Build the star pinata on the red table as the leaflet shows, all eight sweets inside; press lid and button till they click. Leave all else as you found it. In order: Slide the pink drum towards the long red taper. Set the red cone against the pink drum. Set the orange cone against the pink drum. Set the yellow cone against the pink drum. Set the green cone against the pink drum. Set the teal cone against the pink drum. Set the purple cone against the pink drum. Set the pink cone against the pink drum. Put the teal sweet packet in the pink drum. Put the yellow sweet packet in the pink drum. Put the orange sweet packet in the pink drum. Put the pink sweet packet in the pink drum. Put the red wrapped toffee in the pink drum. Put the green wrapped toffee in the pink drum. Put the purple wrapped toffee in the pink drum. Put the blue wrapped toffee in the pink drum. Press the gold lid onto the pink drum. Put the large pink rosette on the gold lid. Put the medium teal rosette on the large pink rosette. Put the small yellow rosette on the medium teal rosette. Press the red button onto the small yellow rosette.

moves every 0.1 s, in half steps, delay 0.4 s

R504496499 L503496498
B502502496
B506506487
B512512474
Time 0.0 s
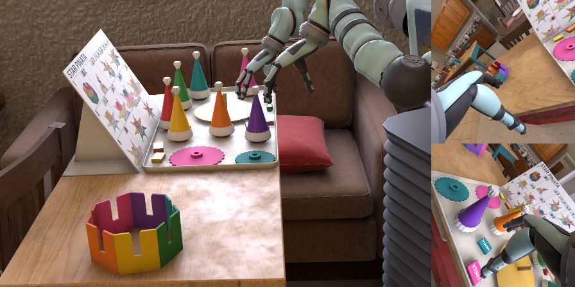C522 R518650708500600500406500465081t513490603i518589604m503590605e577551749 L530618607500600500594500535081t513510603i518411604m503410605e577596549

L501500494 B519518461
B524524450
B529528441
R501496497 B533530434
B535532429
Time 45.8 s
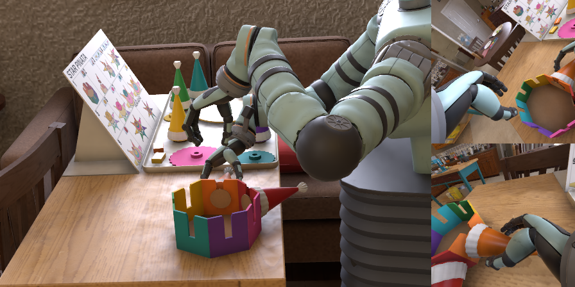C522 R492666600506557418405530513059t513504604i518575605m503575605e560649689 L489621557500600500595500469037t513485605i518436605m503436605e532596481

R501498502t500502500m500499500
Rt500508500i500494500m500494500
Rt500513500i500489500m500488500
Rt500513500i500489500m500488500
Rt500498500i500492500m500488500
Rt500504500i500497500m500502500
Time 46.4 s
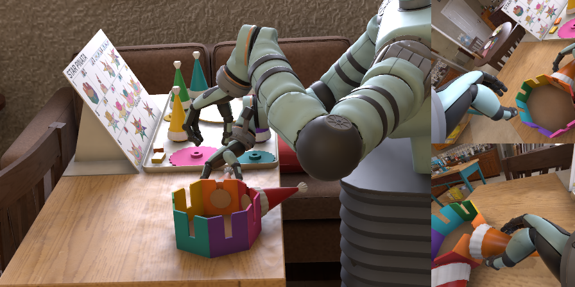C522 R492666599506556417405529513058t513505604i518575605m503575605e559649687 L489621557500600500595500469037t513485605i518436605m503436605e532596481

Rt501512499i500495499m500502499
Rt501519498i500494499
Rt501516498m500498499
Rt501515498i499488499m500494499
Ri499487498
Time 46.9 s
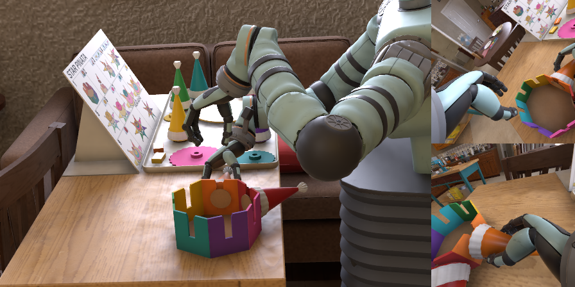C522 R492666599506556417405529513044t513509605i518567606m503564606e559649687 L489621557500600500595500469037t513485605i518436605m503436605e532596481

hold
Rt501515497
hold
hold
R508496504501504502500t502517497
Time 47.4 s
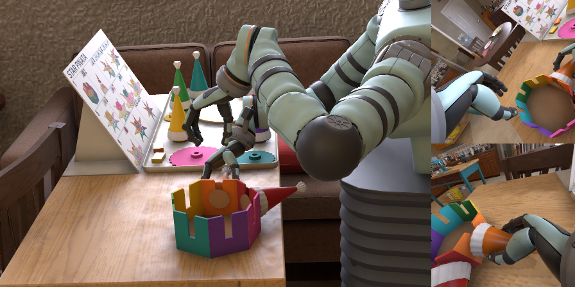C522 R492666599506556417405529513041t513513605i518568605m503564605e559649687 L489621557500600500595500469037t513485605i518436605m503436605e532596481

R516496509502510503500t502518497i499487499
R521496510503516505500t502519496i499487498
R525496512502520506500
R531496513503524508500
R535496512504528509500
R537496511505530511500e554536472
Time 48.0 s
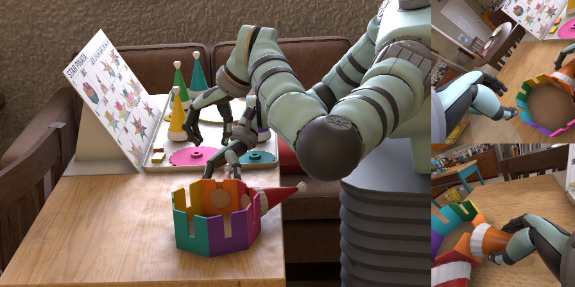C522 R493666599502557418405528517041t513513605i518568605m503564605e561651687 L489621557500600500595500469037t513485605i518436605m503436605e532596481

R536496509505532511500e555534467
R535498508505534511500e555532457
R532498507507534510500
R532498504507532510500
R531498503507532510500
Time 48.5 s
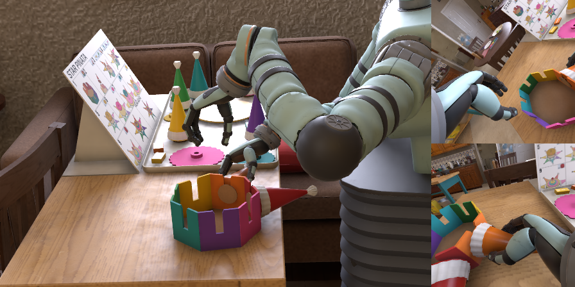C522 R500666603479559422410520540040t513513604i517568605m503564605e574660683 L489621557500600500595500469037t513485605i518436605m503436605e532596481

R527498501508532509500
R525498497507530507500t501518497i500486498m501495499
R522498497506526505500e525506459
R516498499506522505500
R512496499505516504500
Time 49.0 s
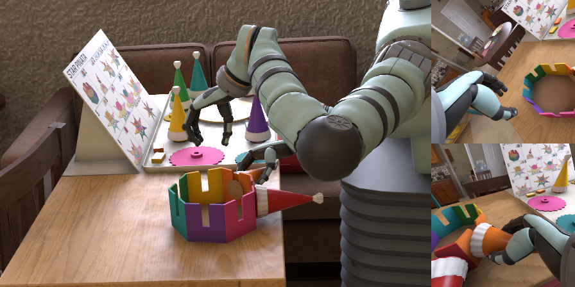C522 R508666605449560439428508569040t513513604i517568605m503564605e592668667 L489621557500600500595500469037t513485605i518436605m503436605e532596481

R509498499504510502500
R506498498501506502500
hold
hold
hold
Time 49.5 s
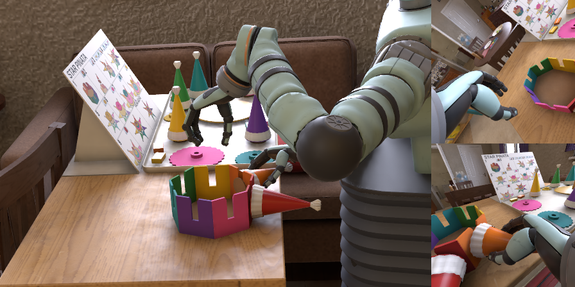C522 R512665605435560453442501582040t512513604i518567605m504564605e596669659 L489621557500600500595500469037t513485605i518436605m503436605e532596481

R504496502t501509499i500493500m500497500
Rt500501500i500500501m500499500
R506496501t500499500i500501500m500501500
Rt500499500i500501500m500502500
Rt500498500i500502500m500502500
R505494504t500498500i500503500m500503500
R524478517t500492500i500508500m500509500
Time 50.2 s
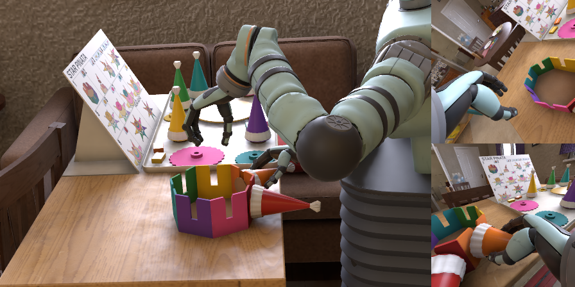C522 R513665605434560455444500583043t512512605i518569606m503565606e597669658 L489621557500600500595500469037t513485605i518436605m503436605e532596481

R542460532503500501500t500487500i500512500m500513500
R528452544512494496500t500484499i500515498m500517499e509502516
R504454551524486493500t501487499m500513499
R483462553530482491500i499505499
R470470552532484490500
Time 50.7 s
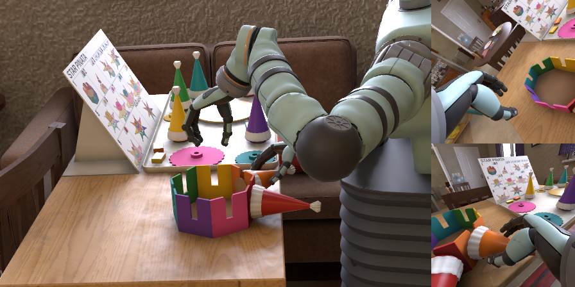C522 R516662607434560455444500583055t512506605i518575606m503572606e599670658 L489621557500600500595500469037t513485605i518436605m503436605e532596481

R468476549532484490500
R470480548532482490500i500499500m500501500e452490526
R471482547533482492500e451488531
R471484547533484492500e454486529
R470486545532484490500e457486530
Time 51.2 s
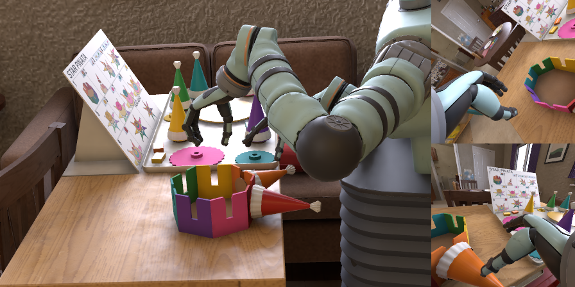C522 R513653622446577465432485571081t513491604i517588605m503587605e593669664 L489621557500600500595500469037t513485605i518436605m503436605e532596481

R471486542530482491500e458484531
R472490541530482491500e457480540
R472492541532484490500e455474548
R474492543532484490500
R474492543532482490500
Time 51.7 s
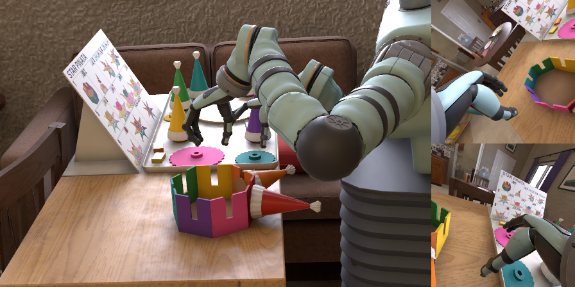C522 R506650634458588481420474554081t513491604i518587604m503588605e583666670 L489621557500600500595500469037t513485605i518436605m503436605e532596481

R472492541532482490500
R471492539530482491500
R471494539530482491500e468464549
R472494541532484490500e470460548
R472494541532484490500
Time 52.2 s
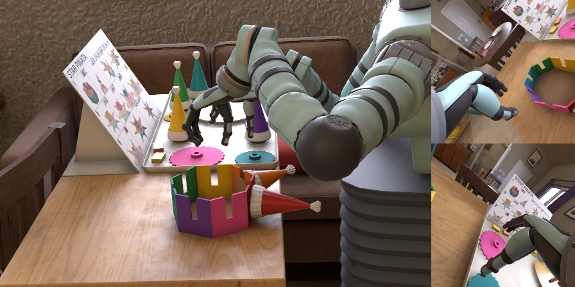C522 R498649646468595503410469530081t513491604i518587604m503588605e573660682 L489621557500600500595500469037t513485605i518436605m503436605e532596481

R471496539530482491500
R470496540530482491500
R468496542532482490500
R467496540532482490500
R467496540530482491500
